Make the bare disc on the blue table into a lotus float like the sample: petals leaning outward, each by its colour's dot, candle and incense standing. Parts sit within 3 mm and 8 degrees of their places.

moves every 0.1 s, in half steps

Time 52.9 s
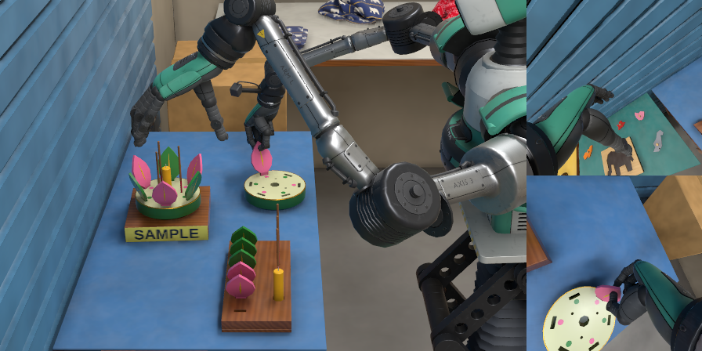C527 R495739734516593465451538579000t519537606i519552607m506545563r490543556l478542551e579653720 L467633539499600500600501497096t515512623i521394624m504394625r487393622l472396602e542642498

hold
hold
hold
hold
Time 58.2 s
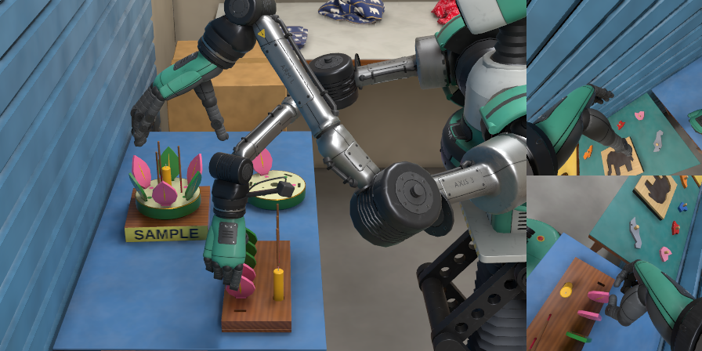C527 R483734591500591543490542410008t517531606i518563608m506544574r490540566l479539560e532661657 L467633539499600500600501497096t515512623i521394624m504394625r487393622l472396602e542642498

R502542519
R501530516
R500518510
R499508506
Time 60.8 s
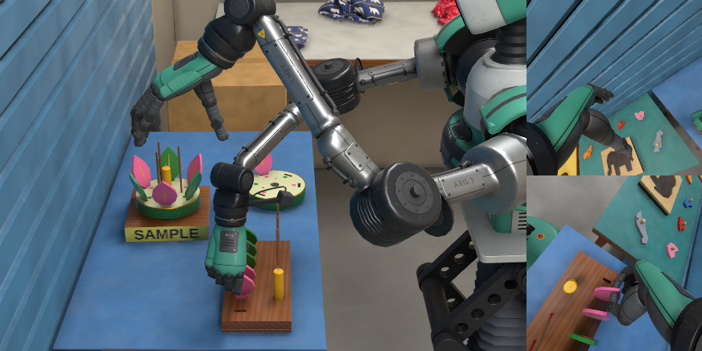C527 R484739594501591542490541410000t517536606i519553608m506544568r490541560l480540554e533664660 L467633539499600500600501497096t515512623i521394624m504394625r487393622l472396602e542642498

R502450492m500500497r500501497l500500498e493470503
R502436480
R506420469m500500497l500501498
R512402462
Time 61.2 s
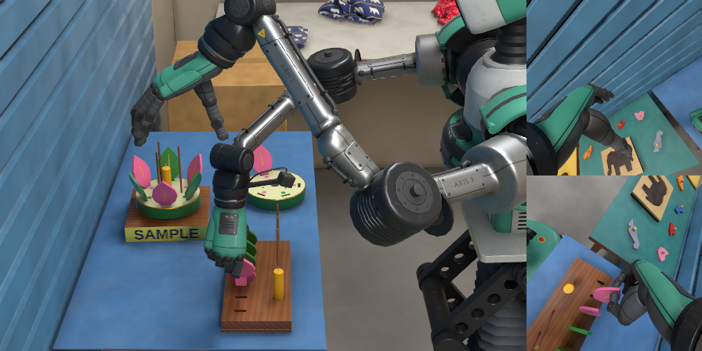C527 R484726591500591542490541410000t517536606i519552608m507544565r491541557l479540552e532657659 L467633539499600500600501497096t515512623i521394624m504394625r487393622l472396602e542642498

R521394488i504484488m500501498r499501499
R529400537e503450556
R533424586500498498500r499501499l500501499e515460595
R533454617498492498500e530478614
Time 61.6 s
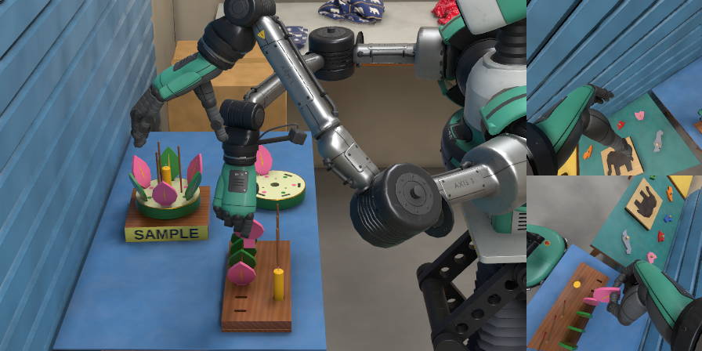C527 R489706596500591542490541410000t517536606i519552608m507545563r490542557l479541551e533648669 L467633538499600500600501497096t515512623i521394624m504394625r487393622l472396602e542642498

R532482631495478495500e543498619
R530494633492460490500e553508611
R530504635489446485500e558516598
R530510635488436481500e557520581
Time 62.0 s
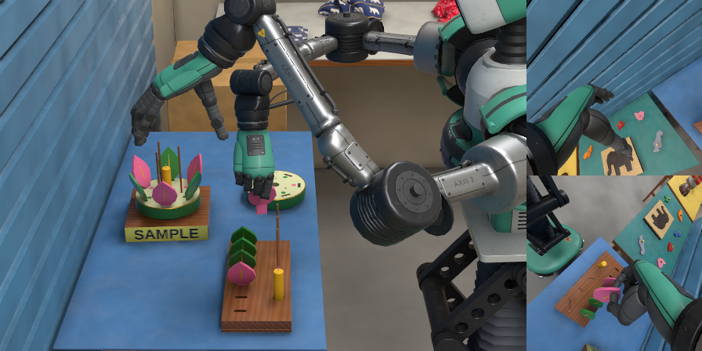C527 R496704623495593535516536408000t517536606i519552608m507545563r490542556l478542551e543649693 L467633539499600500600501497096t515512623i521394624m504394625r487393622l472396602e542642498

R530516635490428480500e545516558
R528520634490424478500e536512542
R528522634493422474500e525506528
R528524632497420473500
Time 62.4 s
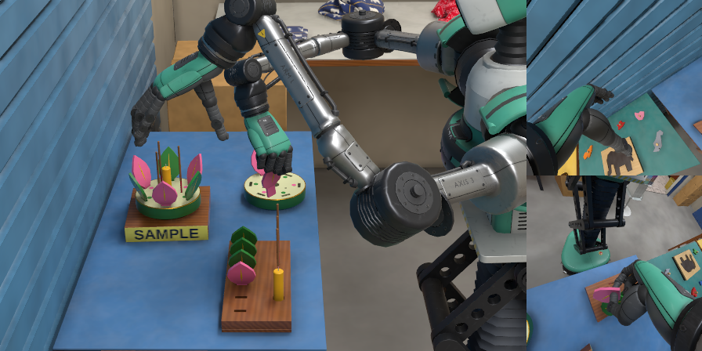C527 R502707651493597524566523428000t517536606i519552608m507545563r490542556l478542551e552651703 L467633539499600500600501497096t515512623i521394624m504394625r487393622l472396602e542642498

R528526630501422474500
R531530629505428476500
R533532629508436479500e522492521
R535534628508446481500e531484527
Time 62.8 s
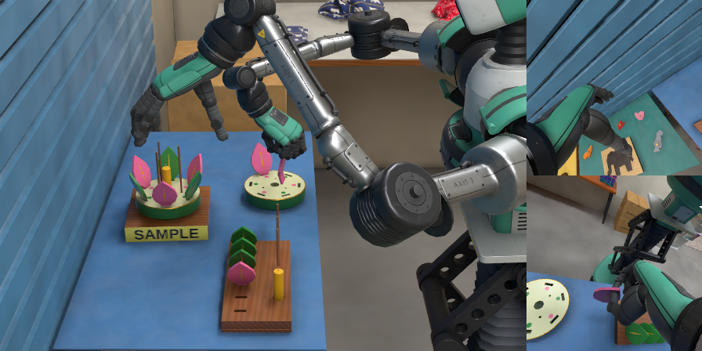C527 R509713677497597523595510472000t517536606i519552608m507545563r490542556l478542551e557652707 L467633539499600500600501497096t515512623i521394624m504394625r487393622l472396602e542642498

R536536624507460487500e539492530
R539540620506478493500e548500534
R538544606
R534548584502498498500
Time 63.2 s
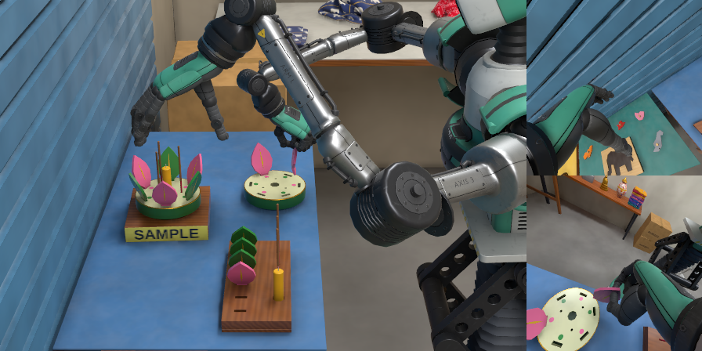C527 R517721702498597525599504490000t517536606i519552608m507545563r490542556l478542551e566651714 L467633539499600500600501497096t515512623i521394624m504394625r487393622l472396602e542642498

R524544554
R511534525
R503524507
R500514498
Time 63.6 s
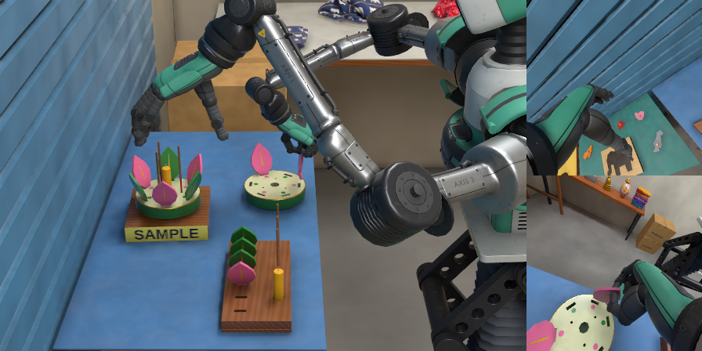C527 R520728709499597526599504490000t517536606i519552608m507545563r490542556l478542551e569653715 L467633539499600500600501497096t515512623i521394624m504394625r487393622l472396602e542642498

R500506498
hold
hold
hold
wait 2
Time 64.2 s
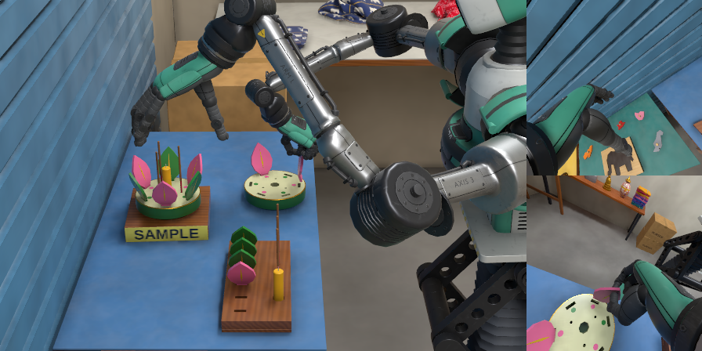C527 R520729709499597526599504491000t517536606i519552608m507545563r490542556l478542551e569653715 L467633539499600500600501497096t515512623i521394624m504394625r487393622l472396602e542642498

R497506504
R495512505498498502500
R497514504t503516491i504484487r500501500
R500510502
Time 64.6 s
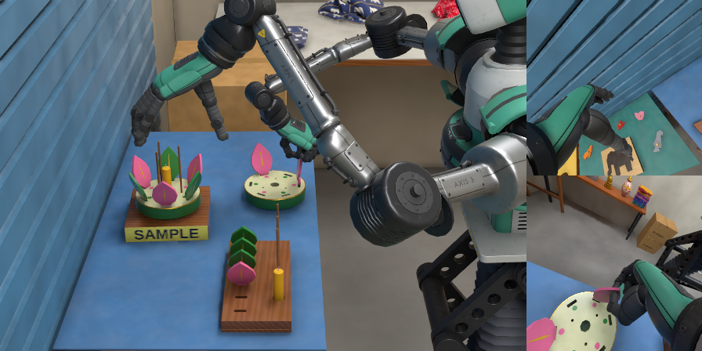C527 R519732709498597525600504491000t517536606i519552608m507545563r490543556l478542551e568654715 L467633539499600500600501497096t515512623i521394624m504394625r487393622l472396602e542642498

R500508500
R498508500
R498506498
R497502495
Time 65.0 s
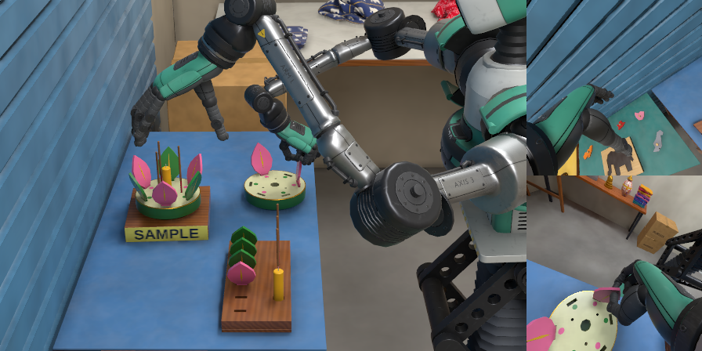C527 R519733709498597525600504491000t517536606i519552608m507545563r490543556l478542551e567654714 L467633539499600500600501497096t515512623i521394624m504394625r487393622l472396602e542642498

R497500493
R499500494500502502500
R506502499494502509500
R511504508487504516500
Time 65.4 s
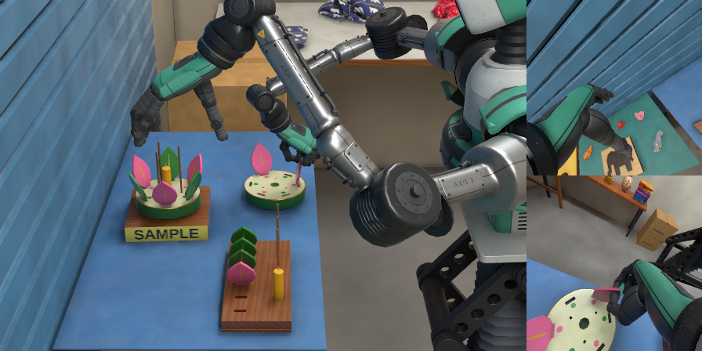C527 R519734708494597522599508490000t517536606i519552608m507545563r490543556l478542551e569654715 L467633539499600500600501497096t515512623i521394624m504394625r487393622l472396602e542642498

R517506518480504520500
R518508520475504523500
R520512520474502525500
R521514519479500524500
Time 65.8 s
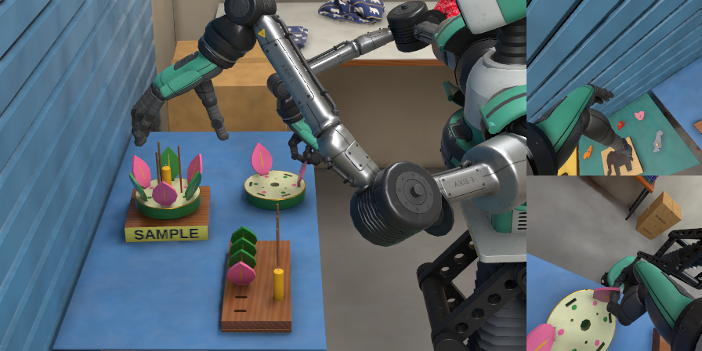C527 R523736712478597506596523485000t517536606i519552608m507545563r490543556l478542551e581652721 L467633539499600500600501497096t515512623i521394624m504394625r487393622l472396602e542642498

R516514511486500520500
R511512506493500513500
R506508501499500506500
R502504500
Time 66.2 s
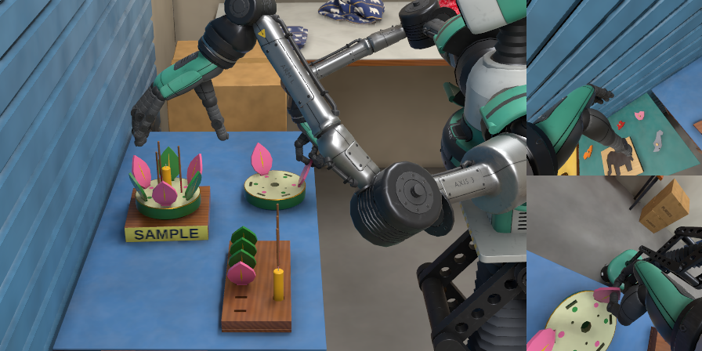C527 R524738713470595502594530484000t517536606i519552608m507545563r490543556l478542551e588651723 L467633539499600500600501497096t515512623i521394624m504394625r487393622l472396602e542642498

R500502500
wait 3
Rt501508496i502491494
Rt500499500i500499500
Ri500501500
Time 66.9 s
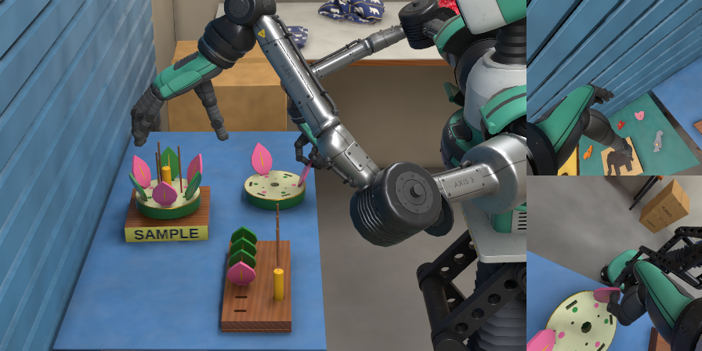C527 R524739713470595502594530484000t517535606i519553609m507545563r490543556l478542551e588651723 L467633539499600500600501497096t515512623i521394624m504394625r487393622l472396602e542642498

Rt500498500i500502500
Rt500498500i500503500
Rt500497501i500503500
Rt500494500i499509499m500499504r500498503l500499503
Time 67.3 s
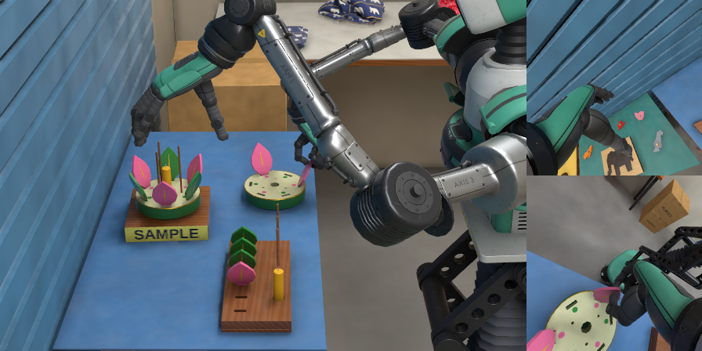C527 R524739713470595502594530484003t517532607i519556609m507545563r490543556l478542551e588651723 L467633539499600500600501497096t515512623i521394624m504394625r487393622l472396602e542642498

Rt500497500m500498507r500499503
Rt500500499m500498508r500498507l501498506
Rm500500506l500499503
R502496500m500501505r500500504
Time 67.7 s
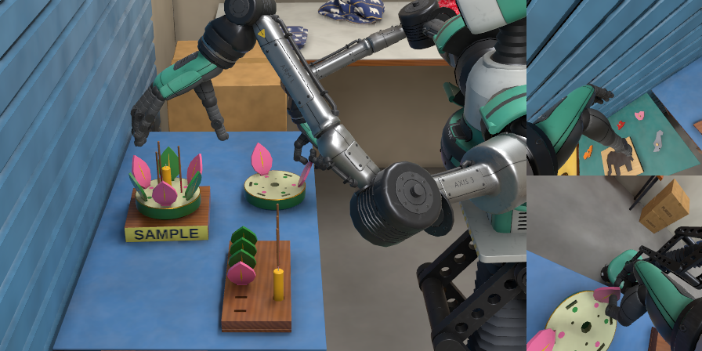C527 R524739713470595502594530484007t517531606i518563608m507543571r490541563l478539556e588651723 L467633539499600500600501497096t515512623i521394624m504394625r487393622l472396602e542642498

R504488499r500500502l500500502
R506478499i500499500r500500502
R510468500
R506460489500502500500l501500502
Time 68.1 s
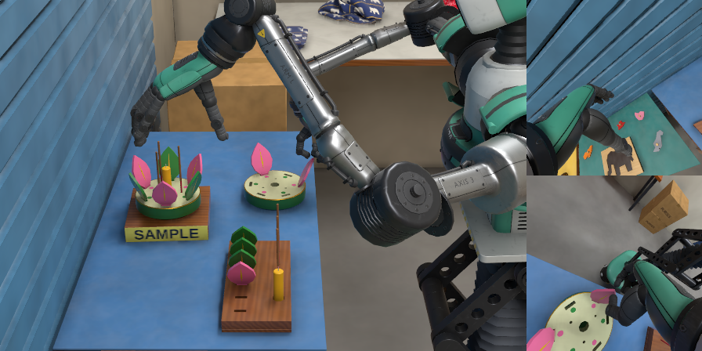C527 R526733713470595502594530484007t517531606i518563608m507544574r490541565l478539558e591650723 L467633539499600500600501497096t515512623i521394624m504394625r487393622l472396602e542642498

R497454467500506500500r500499501
R482452439500514502500
R467456412500526502500
R457460393500536502500
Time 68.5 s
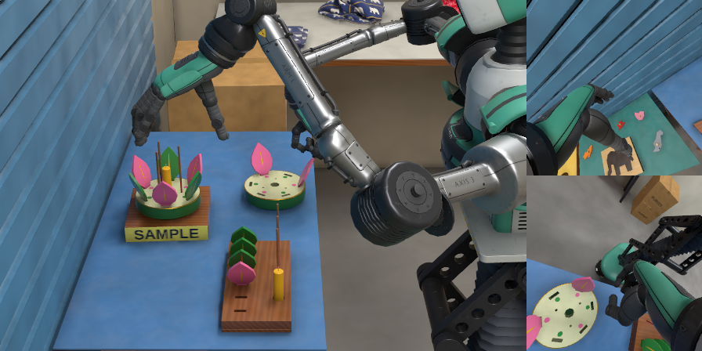C527 R521724698469595507591531471007t517531606i518563608m507544574r490540566l479539559e589649723 L468633539499600500600501497096t515512623i521394624m504394625r487393622l472396602e542642498

R452464384500544502500e438498483
R453470380499550504500
R454474378501554504500
R454480376501558504500
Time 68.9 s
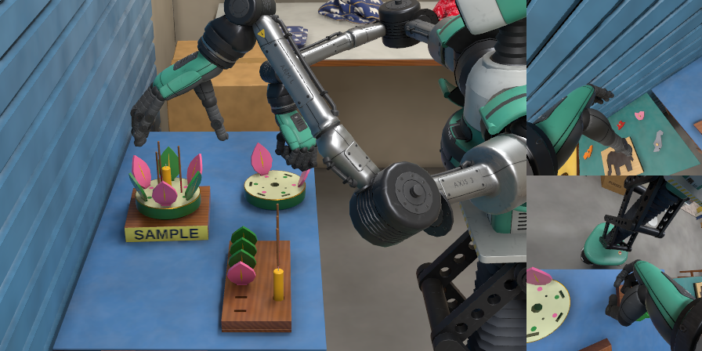C527 R510718673472594519573534441007t517531606i518563608m507544574r490540566l479539559e575650719 L467633539499600500600501497096t515512623i521394624m504394625r487393622l472396602e542642498

R454484376501560504500
R454490374501562504500e426500454
R456498375504562503500e423500445
R457504373504560503500e421502435
